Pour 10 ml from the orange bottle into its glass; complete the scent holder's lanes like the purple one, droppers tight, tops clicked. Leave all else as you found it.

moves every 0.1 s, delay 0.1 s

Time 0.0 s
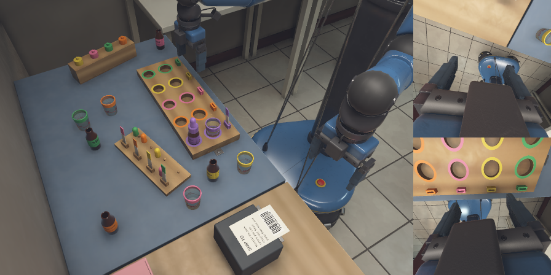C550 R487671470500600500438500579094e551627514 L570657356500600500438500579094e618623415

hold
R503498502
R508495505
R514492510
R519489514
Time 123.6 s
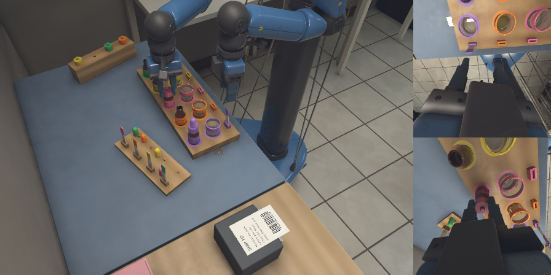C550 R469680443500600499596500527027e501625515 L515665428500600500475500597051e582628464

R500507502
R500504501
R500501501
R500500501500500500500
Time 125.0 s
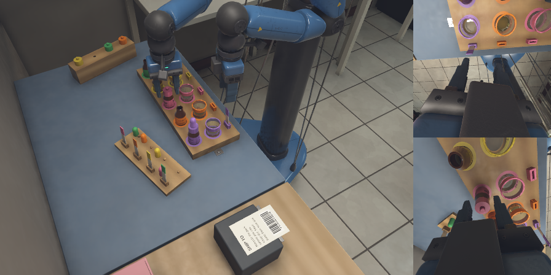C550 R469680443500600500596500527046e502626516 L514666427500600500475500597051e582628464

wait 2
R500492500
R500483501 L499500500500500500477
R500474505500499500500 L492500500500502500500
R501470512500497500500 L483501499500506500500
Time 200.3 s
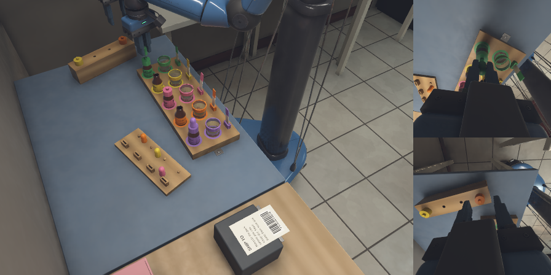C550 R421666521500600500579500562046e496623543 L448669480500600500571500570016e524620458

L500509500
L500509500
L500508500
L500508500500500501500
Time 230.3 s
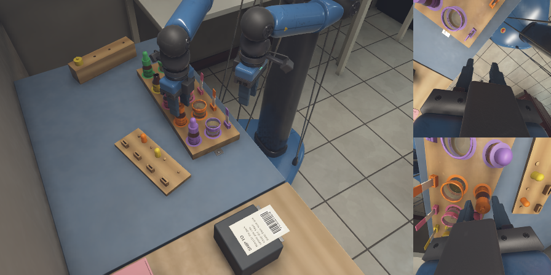C550 R480679425500600500453500411039e500615502 L528666422500600500552500585035e591619470

R500500500500447500500
R500499500500447500500
R500499500500447500500
R500500500500449500500
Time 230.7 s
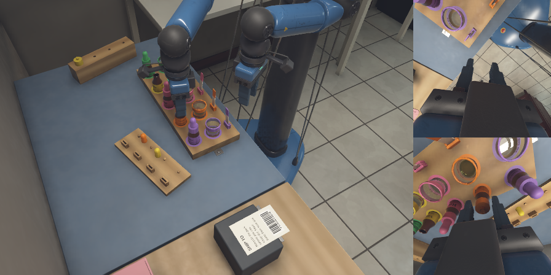C550 R480679425500600500532500405039e500615502 L528666422500600500552500585035e591619470

R500500500500455500500
R500500500500464500500
R500500500500480500500
hold
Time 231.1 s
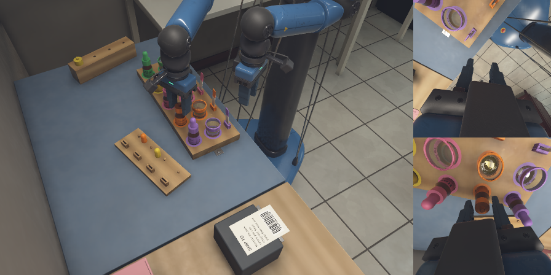C550 R480679424500600500584500446039e500615502 L528666422500600500552500585035e591619470

R500499500500499500500
R500499500500500500475
hold
hold
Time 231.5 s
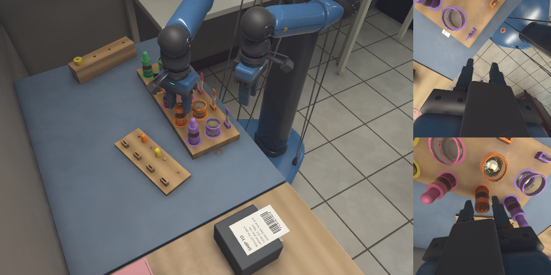C550 R480678424500600500587500451039e500615502 L528666422500600500552500585035e591619470

hold
hold
hold
hold
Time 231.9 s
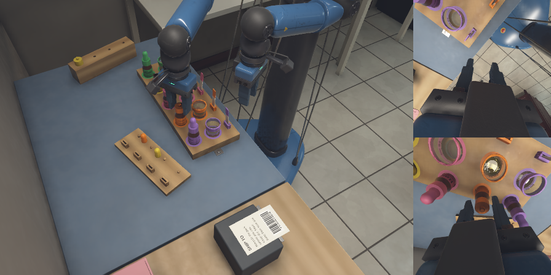C550 R480678424500600500587500451034e500615502 L528666422500600500552500585035e591619470

hold
R500501501
R500503501
R500505501500502500500
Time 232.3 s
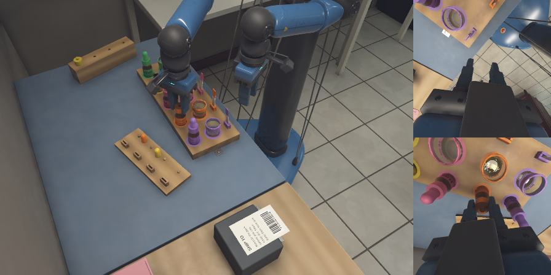C550 R480678424500600500587500451027e500615502 L528666422500600500552500585035e591619470

R500506500500514500500
R500506500500529500500 L500500499
R500506501500542500500
R500506501500550500500
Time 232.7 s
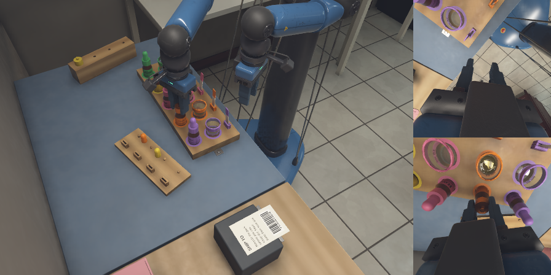C550 R480678424500600500574500433027e500615501 L528666423500600500552500585035e591619470

R500506501501552500500
R500506501501553500500
R500506501500554500500
R500506501500554500500
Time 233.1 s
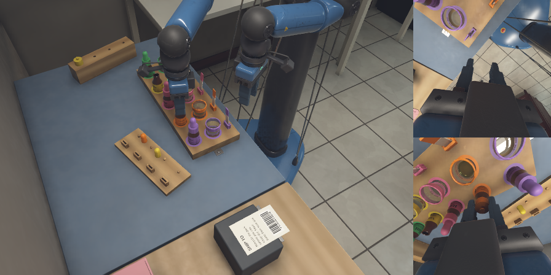C550 R480679424500600500507500400027e500615501 L528666423500600500552500585035e591619470

R500506501501553500500
R500506501501553500500
R500506501500554500500
R500506501500554499500
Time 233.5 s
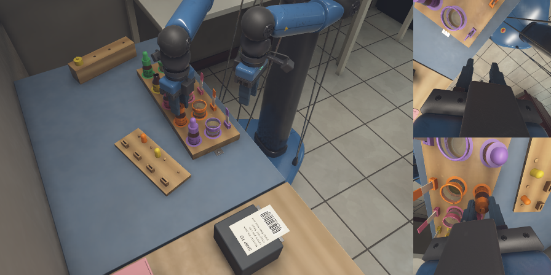C550 R480679424500600500433500426027e500615501 L528666423500600500552500585035e591619470

R500506501500554499500
R501506501500553500500
R501506501500553500500
R500506501500554499500
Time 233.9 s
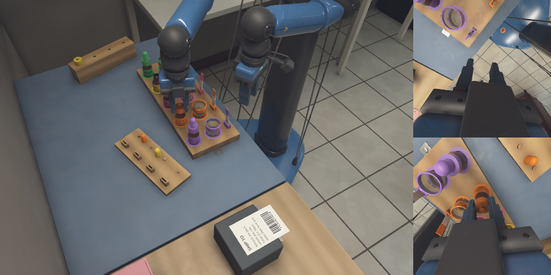C550 R480679424500600500400500498027e500615501 L528666422500600500552500585035e591619470

R500506501500553499500
R501506501500553500500
R501506501500554500500
R501506501499554499500
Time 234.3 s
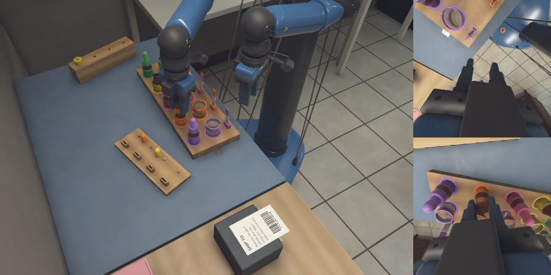C550 R480679424500600500429500570027e500615501 L528666423500600500552500585035e591619470

R500506501499554499500
R501506500500553500500
R501506500500553500500
R500506501499553500500
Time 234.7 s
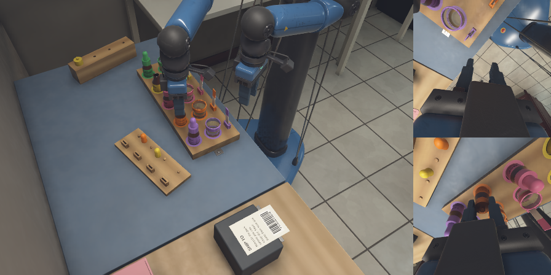C550 R480679424500600500502500600027e500615501 L528666423500600500552500585035e591619470

R500506501499554500500
R500506500500554500500
R500506500500553500500
R500506501499552500500
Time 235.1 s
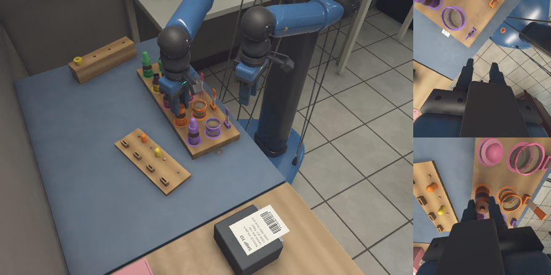C550 R480679424500600500573500568027e500615501 L528666423500600500552500585035e591619470

R500506501499546500500
R500506500500536500500
R500506500500521500500
hold
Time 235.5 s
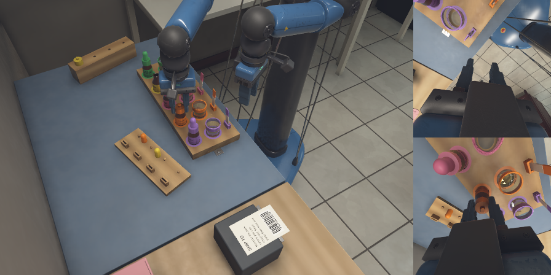C550 R480679424500600500600500507027e500615501 L528666423500600500552500585035e591619470

hold
hold
hold
hold
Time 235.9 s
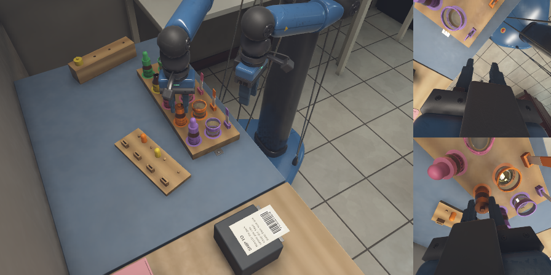C550 R480679424500600500600500501027e500615501 L528666423500600500552500585035e591619470

hold
R500503500
R500501501500500501512
R500500500
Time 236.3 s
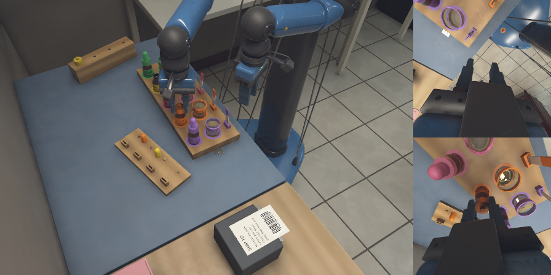C550 R480679424500600500600500501027e500615501 L528666423500600500552500585035e591619470

R500500500
hold
R500500501500498500500
R500500500500486500500
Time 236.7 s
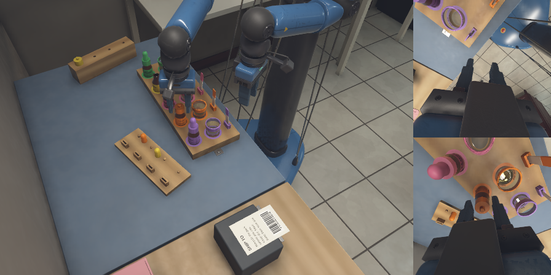C550 R480679424499600500600501501039e500615502 L528666422500600500552500585035e591619470

R500500500500471500500
R500500500500459500500
R500500500500451500500
R500500500500448500500
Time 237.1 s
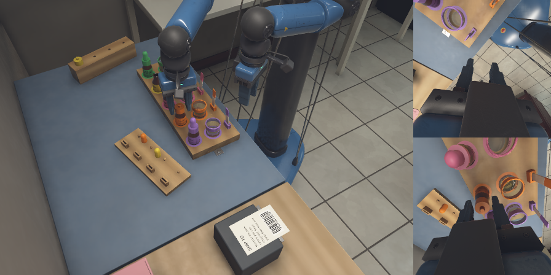C550 R480679425499600500592501540039e500615502 L528666422500600500552500585035e591619470

R500500500500448500500
R500500500500447500500
R500500500500447500500
R501500500500447500500
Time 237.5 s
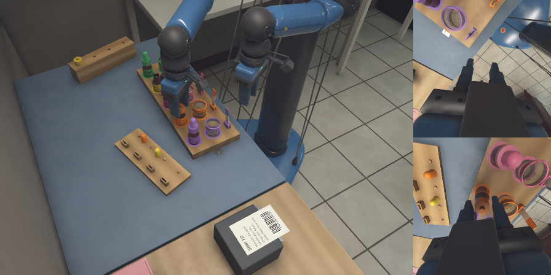C550 R480679424500600499536501593039e500615502 L528666422500600500552500585035e591619470

R501499500500447500500
R500499500500447500500
R500500501500448500500
R500500501501448500500
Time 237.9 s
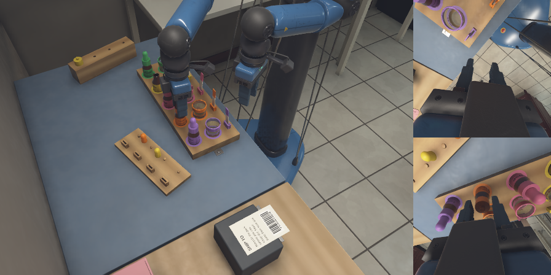C550 R480679424500600499457501590039e500615502 L528666422500600500552500585035e591619470

R500500500501447500500
R500500499500447500500
R500500500500447500500
R500500501500447500500
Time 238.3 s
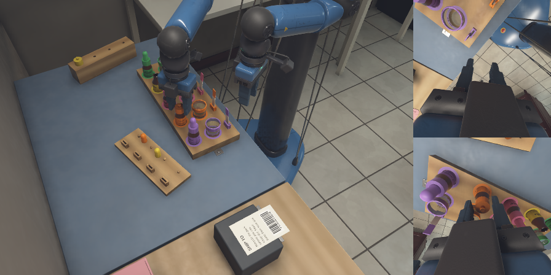C550 R480679424501600500405500532039e500615501 L528666422500600500552500585035e591619470

R500500500500447500500
R500500500500448500500
R500499500500448500500
R500500500500447500500
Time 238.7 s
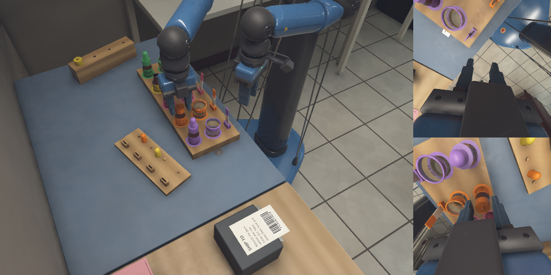C550 R480679424500600500411501454039e500615501 L528666422500600500552500585035e591619470

R500500500500447500500
R500500500500447500500
R500499500500447500500
R500500501500447500500
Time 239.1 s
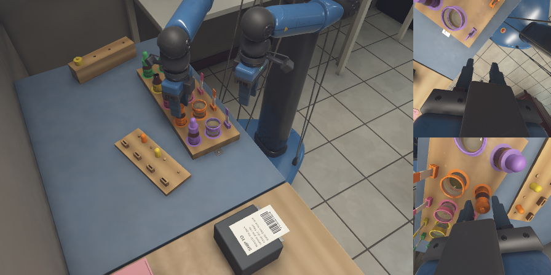C550 R480679424500600501472501404039e500615501 L528666422500600500552500585035e591619470

R500500500500447500500
R500500500500448500500
R500499500500449500500
R500500500500455500500
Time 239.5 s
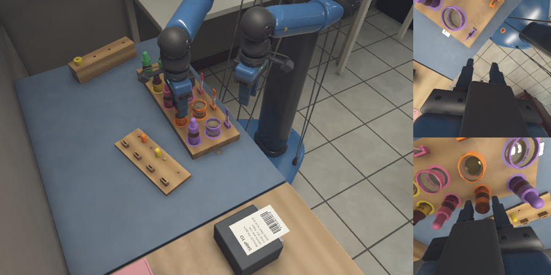C550 R480679424500600501550501413039e500615501 L528666422500600500552500585035e591619470

R500500500500464500500
R500500500500480500500
hold
R500500500500499500500
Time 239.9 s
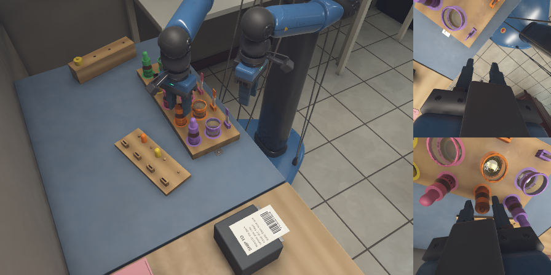C550 R480679424499600501587501450039e500615501 L528666422500600500552500585035e591619470

R500499500500500500475
hold
hold
hold
